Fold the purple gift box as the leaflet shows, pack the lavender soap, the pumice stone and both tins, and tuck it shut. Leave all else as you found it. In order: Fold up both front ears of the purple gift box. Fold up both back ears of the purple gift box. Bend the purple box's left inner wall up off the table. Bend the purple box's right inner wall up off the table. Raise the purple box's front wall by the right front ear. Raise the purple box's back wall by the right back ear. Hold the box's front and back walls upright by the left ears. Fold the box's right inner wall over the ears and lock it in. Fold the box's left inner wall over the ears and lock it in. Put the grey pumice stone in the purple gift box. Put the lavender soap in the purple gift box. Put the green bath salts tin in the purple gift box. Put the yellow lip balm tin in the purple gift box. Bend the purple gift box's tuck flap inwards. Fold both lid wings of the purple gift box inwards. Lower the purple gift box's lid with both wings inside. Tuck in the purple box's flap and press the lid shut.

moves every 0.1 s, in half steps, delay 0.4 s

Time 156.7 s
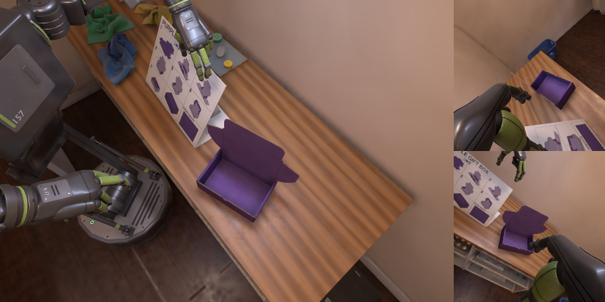C563 R437625286501600501582499557096t515488623i524605624m506606625r490540566l478539559e359597226 L482634388501600501442500581079t515498625i523406626m506404625r490460566l479461560e431615468

L526518597501490498500t500497500i500502500m500502500r500500499
L524522597503490497500t500491500i500504500m500504500r500500497l501500498
L522524594503488497500t500489500m500505500
L518530594501486498500t500501500i500501500m500502500r500500501l500501501
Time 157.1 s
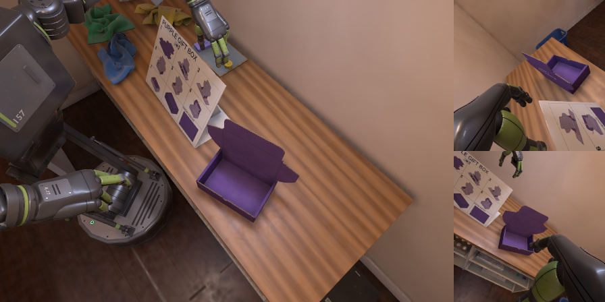C563 R437625286501600501582499557096t515488623i524605624m506606625r490540566l478539559e359597226 L491639405503600502435500576071t515495625i523410626m506409625r490460566l478461559e424614474

L515534593502486500500l500500502
L513540591502484500500l500500502
L510544588501482498500
L508550586503480497500
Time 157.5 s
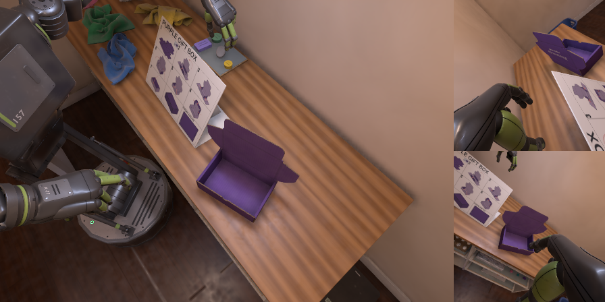C563 R437625286501600501582499557096t515488623i524605624m506606625r490540566l478539559e359597226 L497645428504600504428500570058t515487625i523414626m506414625r490460563l479460557e413610480

L505552583503478497500
L500556580502476500500
L495560577502474500500
L491564578502472500500
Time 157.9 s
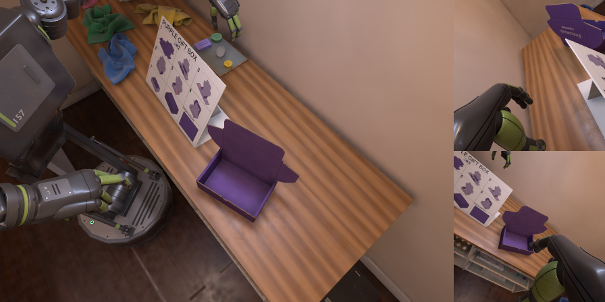C563 R437625286501600501582499557096t515488623i524605624m506606625r490540566l478539559e359597226 L500653446504600505421500562065t515493625i523413626m506413625r490460566l479461560e408608482

L488566573501470498500
L485568569503468497500
L481570568502468500500
L476572565502466500500
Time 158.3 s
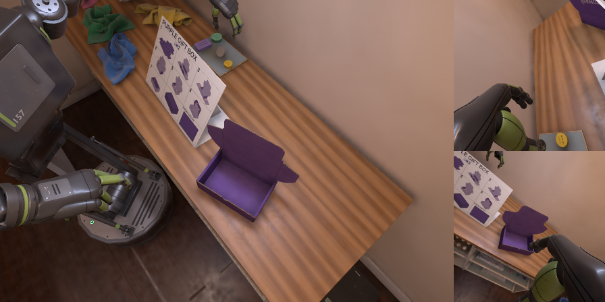C563 R437625286501600501582499557096t515488623i524605624m506606625r490540566l478539559e359597226 L501666464504600507412500547066t515493625i523413626m506413625r490460566l479461560e405606483

L473574562502466500500
L471574560502464500500
L472568556502466500500
L481540533502480500500
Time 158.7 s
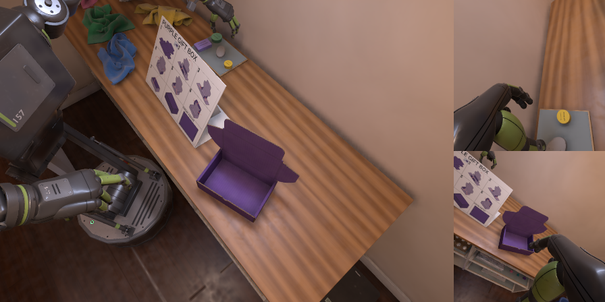C563 R437625286501600501582499557096t515488623i524605624m506606625r490540566l478539559e359597226 L498682480502600509403500525066t515493625i523413626m506413625r490460566l479461560e404605483

hold
hold
hold
L498496499
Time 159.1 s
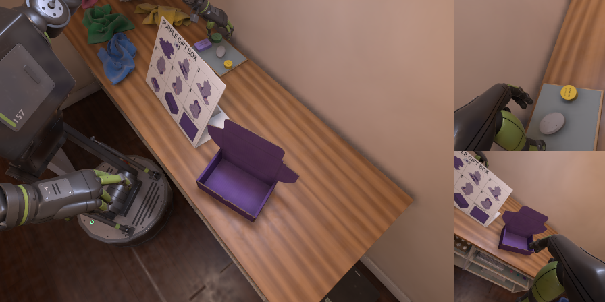C563 R437625286501600501582499557096t515488623i524605624m506606625r490540566l478539559e359598226 L493698493500600510400500499066t515493625i523413626m506413625r490460566l479461560e406608483

hold
L498496499
hold
hold
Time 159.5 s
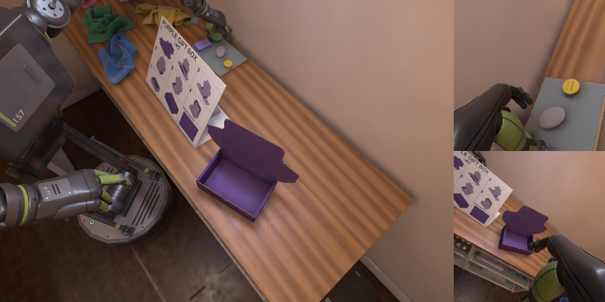C563 R437625286501600501582499557096t515488623i524605624m506606625r490540566l478539559e359598226 L492700495499599510400500496066t515493625i523413626m506413625r490460566l479461560e407608482

L504522491502510500500m500501500
L509550486504520499500t500495500i500503500m500503500r500500499l500500499
L507558486502520500500t500500499i501500500m500501500r500499500l501500500
L504550493502514500500t500494500i500503500m500503500r500500499l500500499
L500544498t500499500i500501500m500501500r500500501l501500500
L498538499t500501500i500501500m500499500
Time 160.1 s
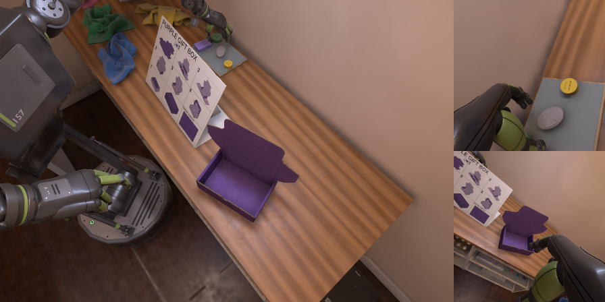C563 R437625286501600501582499557096t515488623i524605624m506606625r490540566l478539559e359598226 L493705493500599511400500503064t515493625i523413626m506414625r490460566l478461560e409612481

L496520499m500499500l500500501
L498504499t500502500
hold
Lt500495500i500504500m500505500
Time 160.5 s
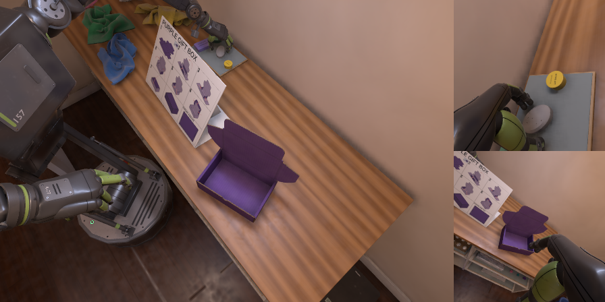C563 R437625286501600501582499557096t515488623i524605624m506606625r490540566l478539559e359597226 L494715493501599512400500509059t515489625i524415626m506416625r490460566l479461559e412617480

Lt500496500
Lt500496500i500504500m500505500
Lt500496500i500505500m500505500
Li500505500m500505500
Lt500496500i500505500m500505500
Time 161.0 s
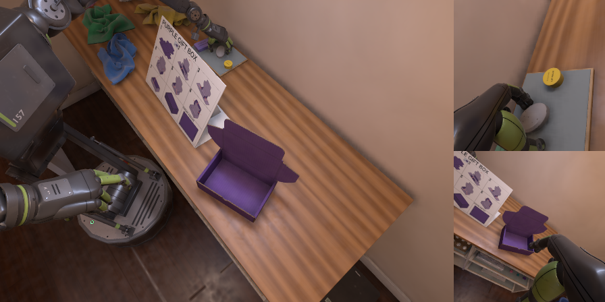C563 R437625286501600501582499557096t515488623i524605624m506606625r490540566l478539559e359598226 L494717493501599512400500509058t515490625i524417626m506417625r490460566l478461560e413620479

Lt500496500i500506500m500505500
Lt500496500i500506500m500505500
Lt500496500i500506500m500505500
Lt500500499i500501500m500505500
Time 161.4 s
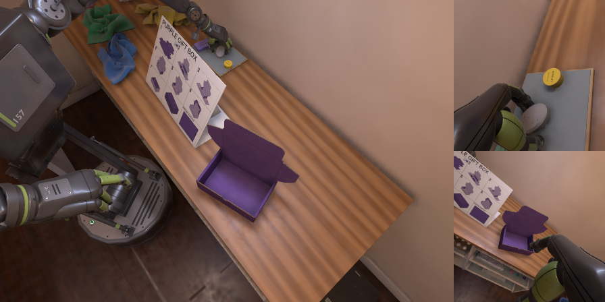C563 R437625286501600501582499557096t515488623i524605624m506606625r490540566l478539559e359598226 L494717493501599512400500509048t515485625i524422626m506423625r490460566l478461560e413620479

Lt500496499i500503499m500501499
Lt500490499i499505499m500503499r500500498l501500498
Lt501484498i499507499m500504498r500500497
Lt501484497m500506498l501500497
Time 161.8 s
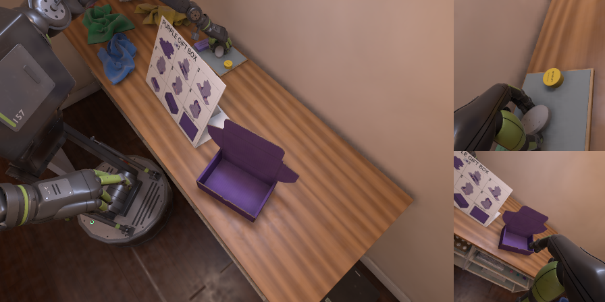C563 R437625286501600501582499557096t515488623i524605624m506606625r490540566l478539559e359597226 L494717493501599512400500509040t515483625i524428626m506428626r490460566l478461560e413620479

L498492499t501484497i499509498m500508498r500500497
L498468499r500500497l501500497
L498446500r500500497
L498456500r500500497l500500498
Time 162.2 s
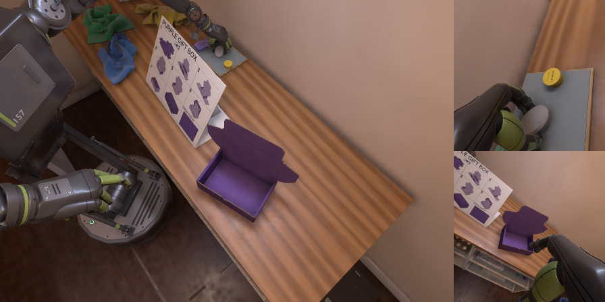C563 R437625286501600501582499557096t515488623i524605624m506606625r490540566l478539559e359597226 L494717493501599512400500509038t515482624i524428626m506429625r490460564l479461558e413620479

L497482497r500500497l500500498
hold
Lr500499498l500499498
hold
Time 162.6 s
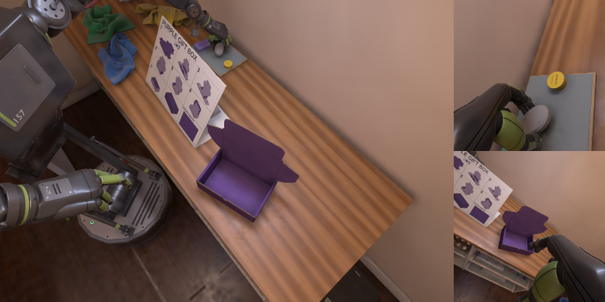C563 R437625286501600501582499557096t515488623i524605624m506606625r490540566l478539559e359597226 L494711493501599512400500509038t515481624i524428626m506429625r490460561l479461555e411616480

hold
L506456488500498500500r499499499l500499499
L515416478500496500500
L521398475502494500500
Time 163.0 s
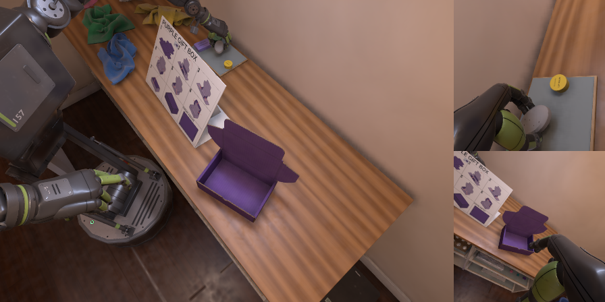C563 R437625286501600501582499557096t515488623i524605624m506606625r490540566l478539559e360597226 L494710493501599512400500509038t515482624i524428625m506429625r490460558l479460553e411615481

L518400469502492500500r500499499l500499499
L516402461
L512406454
L503412444t502484497r500498499
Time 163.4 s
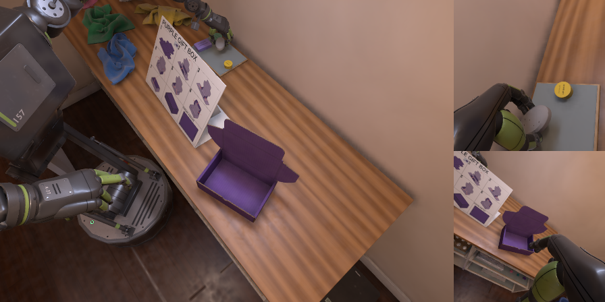C563 R437625286501600501582499557096t515488623i524605624m506606625r490540566l478539559e359598226 L496701491501599512400500508038t515482624i524428625m506429625r490459557l478459552e409611482

L497416435500504500500
L493422426500506500500
L490430422500508500500
L487438417500510500500
